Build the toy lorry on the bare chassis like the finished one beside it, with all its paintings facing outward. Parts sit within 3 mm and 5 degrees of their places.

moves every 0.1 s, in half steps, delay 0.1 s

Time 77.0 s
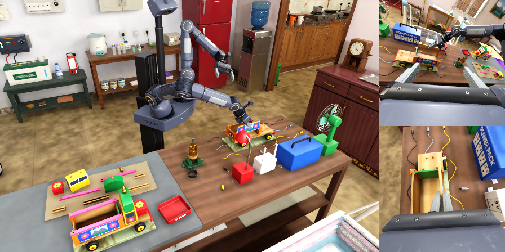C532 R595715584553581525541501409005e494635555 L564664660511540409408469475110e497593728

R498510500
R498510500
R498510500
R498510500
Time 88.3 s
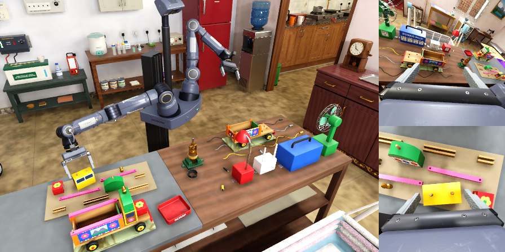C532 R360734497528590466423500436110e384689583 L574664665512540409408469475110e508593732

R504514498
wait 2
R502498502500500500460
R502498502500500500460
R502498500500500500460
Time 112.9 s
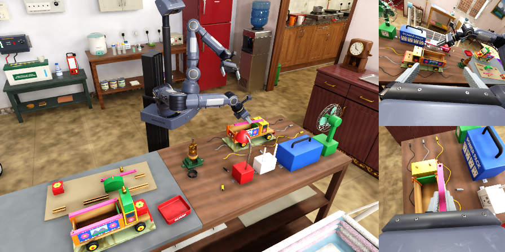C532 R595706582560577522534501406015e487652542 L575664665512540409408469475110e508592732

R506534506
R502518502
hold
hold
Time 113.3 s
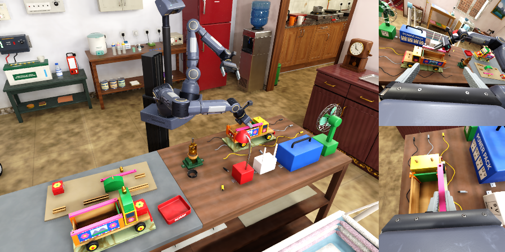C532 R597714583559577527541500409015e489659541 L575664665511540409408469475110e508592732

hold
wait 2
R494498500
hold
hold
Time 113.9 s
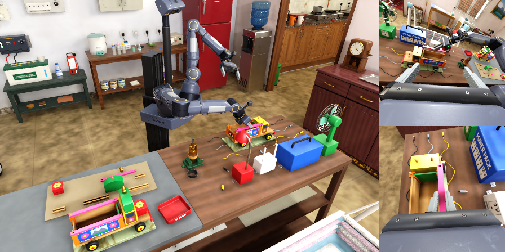C532 R596714583559577526541500409015e489658541 L575664665511540409408469475110e508592732

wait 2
R496500504
R494504506
R494508506
R496510502
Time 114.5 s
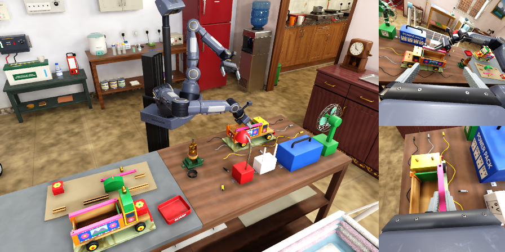C532 R596714584559577526541500409015e489658541 L575664665511540409408469475110e508592732

R498510502
R500510500
R500510500
R498510500
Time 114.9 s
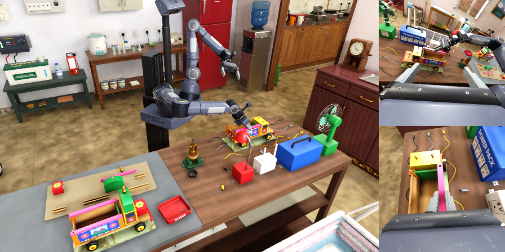C532 R596717584559577526541500409015e489659541 L575664665511540409408469475110e508592732

R498510500
hold
hold
hold
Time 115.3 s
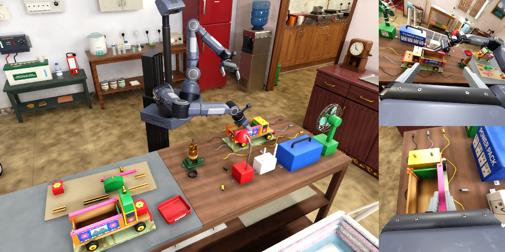C532 R596719584559576526541500409015e489660541 L575664665511540409408469475110e508592732

R498500502500500500510
hold
hold
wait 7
R496494500
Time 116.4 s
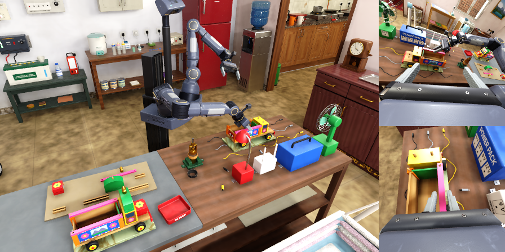C532 R596719584559577526541500409025e489660541 L575664665511540409408469475110e508593732

R494488498
R492480498
R488472496
R486466496e486490496
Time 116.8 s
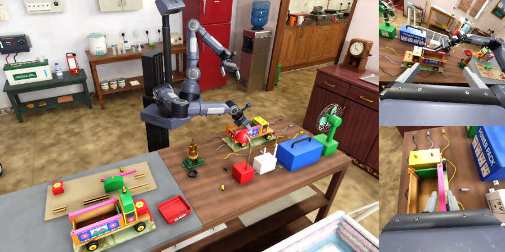C532 R595717584559576527541500409025e488659540 L575664665511540409408469475110e508592732

R488468496
R492478496
R496488498
hold
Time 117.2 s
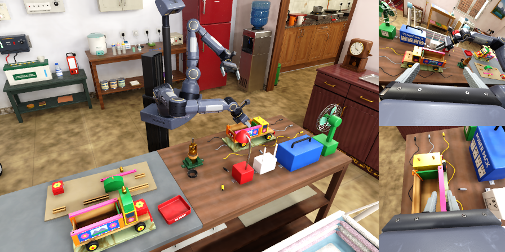C532 R593711583559577526541500409025e485657540 L575664665511540409408469475110e508592732

R498498502
hold
R498486496498502500513
R495464484498508500500
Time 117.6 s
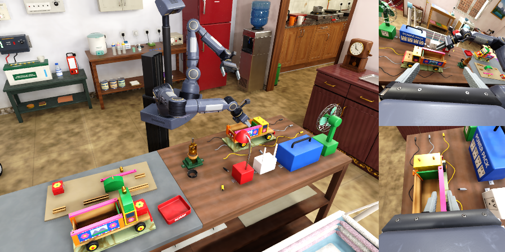C532 R593710582559577526540500408025e485656540 L575664665511540409408469475110e508592732

R493446472500518500500
R489438466500530502500
R487432460500540502500
R483426457500548502500
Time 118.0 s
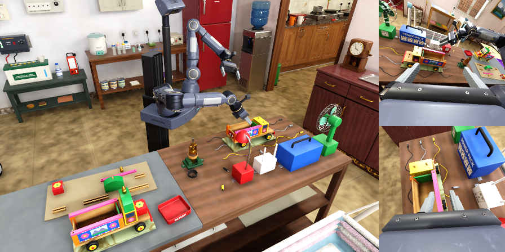C532 R591700577561577516526500403038e482648541 L575664665511540409408469475110e508592732

R478426451498550502500
R472428451498550502500
R466428447500550502500e469434533
R462432445500550502500e469444531
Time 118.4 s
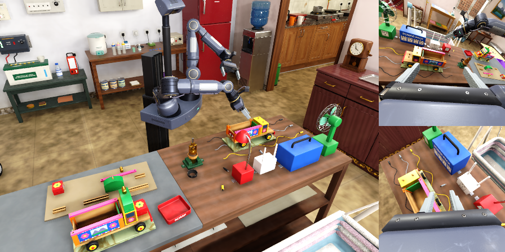C532 R587685566562578494490500400038e476631547 L575664665511540409408469475110e508592732

R456436443500550502500
R452442448500548502500
R446448446500550502500
R440452446500550502500
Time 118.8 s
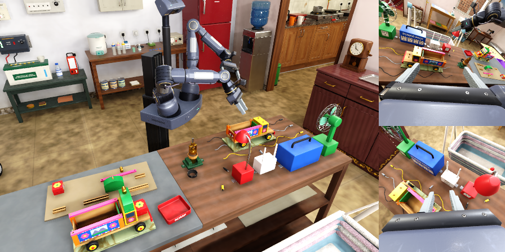C532 R577672555555579473456500410038e469619554 L575664665511540409408469475110e508593732

R436458446500550502500
R434464450502550502500
R432470450502550502500
R428476450502550502500e477478523
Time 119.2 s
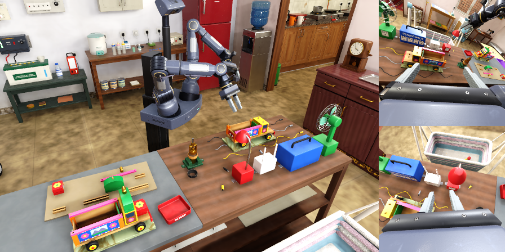C532 R564664543541580456426500432038e463610562 L575664665511540409408469475110e508593732

R424482453500548502500e477482521
R420484453500550502500
R416488455502550502500
R416494457502548500500
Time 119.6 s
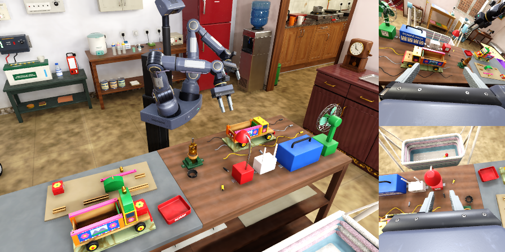C532 R546660532519581445406500467038e457605569 L575664665511540409408469475110e508592732

R413500459502548500500
R407504459502550500500
R401508459502550502500
R397514459502550502500
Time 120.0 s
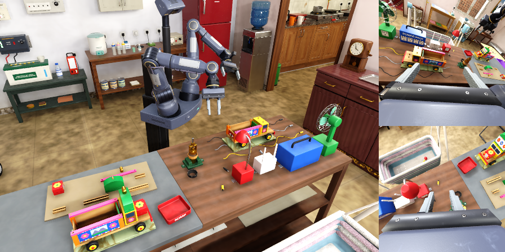C532 R530661524502582442400501498038e453602573 L575664665511540409408469475110e508592732

R393520460502548500500
R387526462502548500500
R379532462502548500500
R371540462502548500500
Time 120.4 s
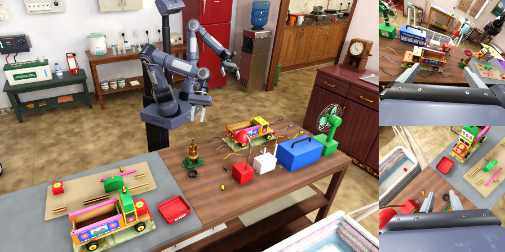C532 R507666515482583447406500533038e449600578 L575664665511540409408469475110e508592732

R367548464500546500500
R369554470502544498500
R369558472502540498500e484502501
R371562476500536500500
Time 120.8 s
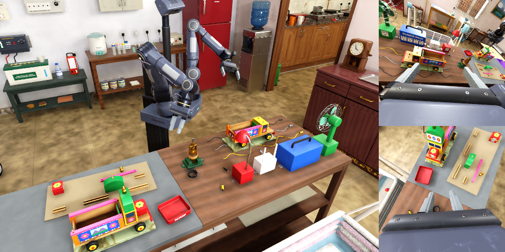C532 R479676508467584457421500562038e446598582 L575664665511540409408469475110e508592732

R369570478500534500500
R375572482500530500500
R380574488500526500500
R382578492500524498500
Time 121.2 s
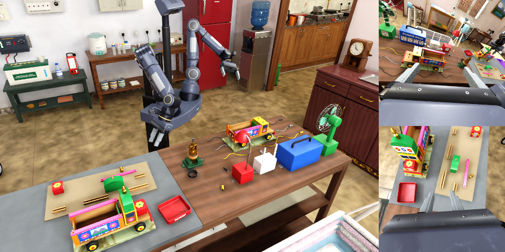C532 R450693503457584467440500580038e442601578 L574664665511540409408469475110e508592732

R380582496500524498500
R386582502500522500500
R388588506500518500500e465538461
R392590512500516500500e461544463
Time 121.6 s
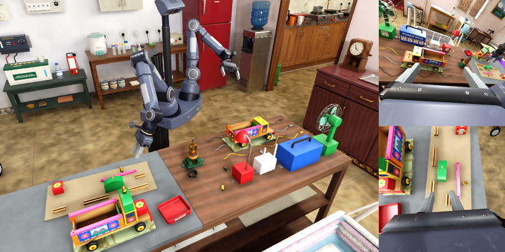C532 R425711503453585475453500588038e436607571 L574664665511540409408469475110e508592732

R395592518500512500500e461544465
R411584519
R425572523
R443560522
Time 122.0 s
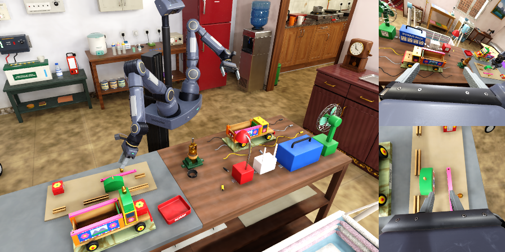C532 R406730506452585478458500591038e429616564 L574664665511540409408469475110e508593732

R459546519
R472532515
R484518511500500500500
hold
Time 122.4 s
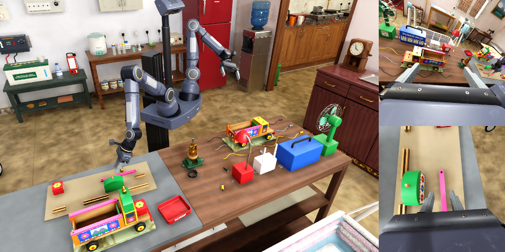C532 R399737509452585478458500591038e426620562 L574664665511540409408469475110e508593732

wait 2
R500498502
R500500502
R498512500
R496528498
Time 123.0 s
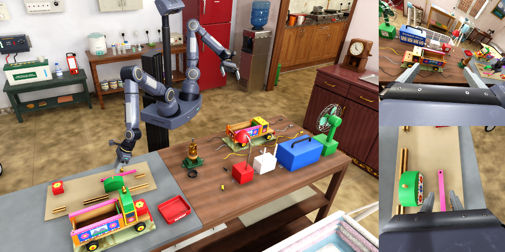C532 R399738509452585478458500591038e426620562 L574664665511540409408469475110e508593732

R492540496
R488544494
R490536496
R492522498
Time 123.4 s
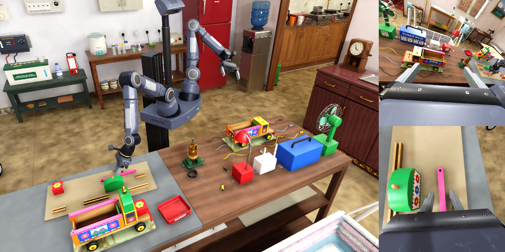C532 R397746508452585478458500591038e424626558 L574664665511540409408469475110e508593732

R496510502
R498502502e492506500
hold
R500498502500500500462
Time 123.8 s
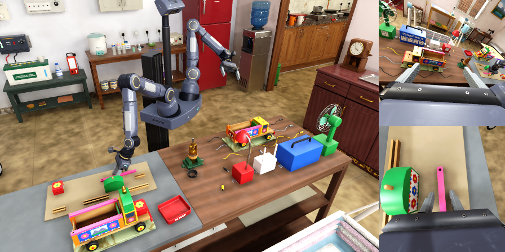C532 R396749508452585478458500591038e423629556 L574664665511540409408469475110e508592732

hold
hold
hold
hold
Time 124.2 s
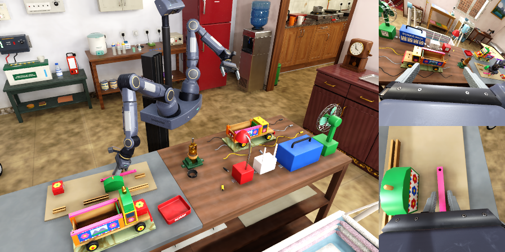C532 R397749508452585478458500591020e423629556 L574664665512540409408469475110e508592732

hold
R500496500
R500490500
R500482502
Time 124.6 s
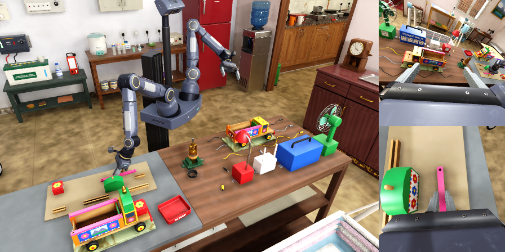C532 R397748508452585478458500591015e423629556 L574664665512540409408469475110e508592732

R500472502
R500462502
R500452502
R500448502
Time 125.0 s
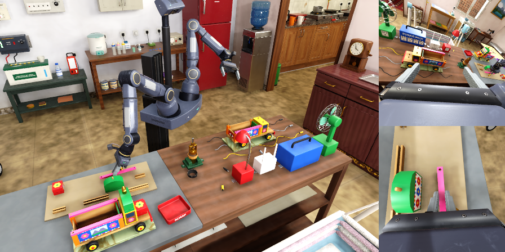C532 R397742508452585478458500591015e424625559 L574664665512540409408469475110e508592732

R500454502
R500464502
R500480502
hold
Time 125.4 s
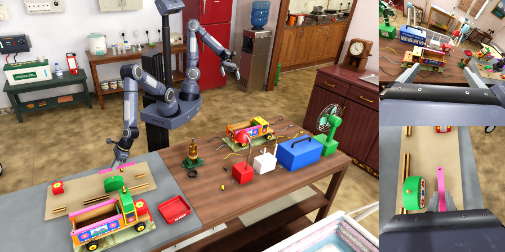C532 R397734508452585478458500591015e426619563 L574664665512540409408469475110e508592732

hold
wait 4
R502500502
hold
hold
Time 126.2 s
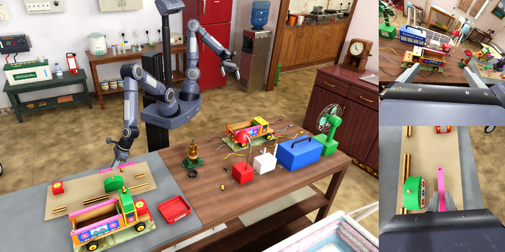C532 R397734508452585478458500591015e426618564 L574664665512540409408469475110e508592732

hold
R510476496
R524454489500498500500
R540432485500488500500
R551422484500474500500
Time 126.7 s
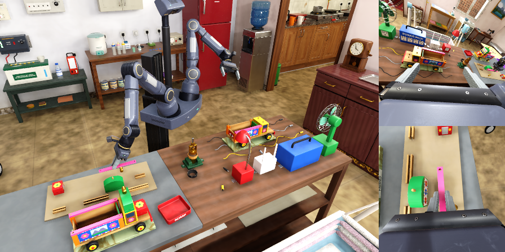C532 R399729507452585477458500591015e427616565 L574664665512540409408469475110e508592732

R561414484500466500500
R572408486500460500500
R578412489500460500500
R582416495500460500500
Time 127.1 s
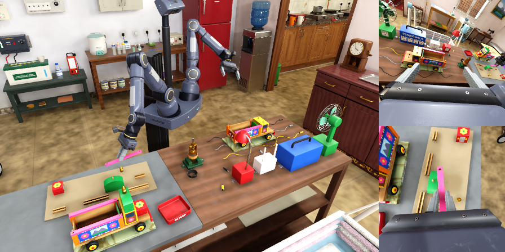C532 R412712503458585467438500579015e434605576 L574664665512540409408469475110e508592732

R590420499502458500500
R594424505502458498500
R596430509500458498500
R600434513500458500500
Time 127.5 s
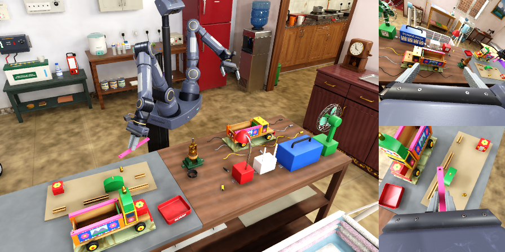C532 R432693503471585456416500554015e444594592 L574664665512540409408469475110e508592732

R603438519500456500500
R603444523502458500500
R603450525500460500500e526486551
R607452528500458498500e520490549
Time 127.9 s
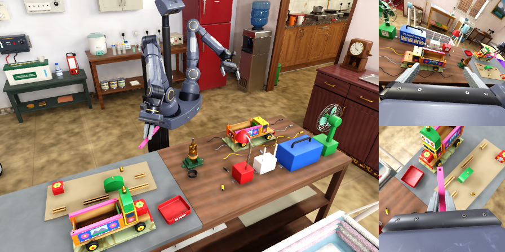C532 R454681507486585449403499526015e451590604 L574664665512540409408469475110e508592732

R605458532500458498500e503494542
R607462536502458500500e485498531
R609466538502458500500e475500519
R607470540500458500500
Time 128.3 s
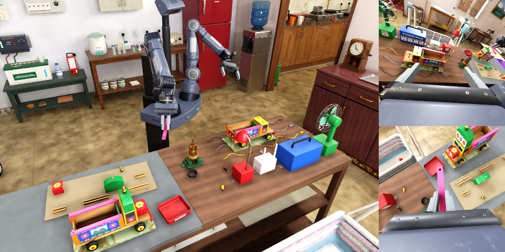C532 R474673513500585447400499500015e450589610 L575664665511540409408469475110e508592732

R607474542500458498500
R606478546500460498500
R610482550502458500500
R608486552502458500500
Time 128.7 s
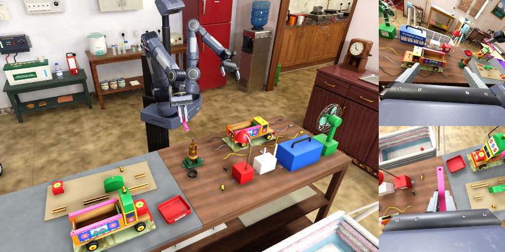C532 R497668522516585449405500470015e446590611 L574664665511540409408469475110e508592732

R608490554500458498500
R608494556500458498500
R604498559500460500500
R606500562500458500500
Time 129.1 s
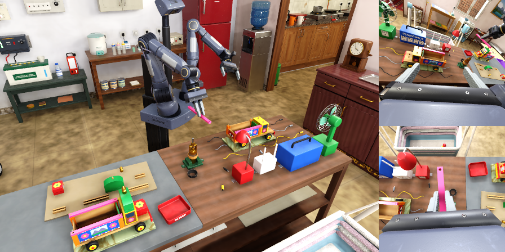C532 R520665533530585457418500443015e444591605 L575664665511540409408469475110e508592732

R602504565500458498500
R600510567502458498500
R598516569502458500500e527534403
R594520569500458500500e539540403
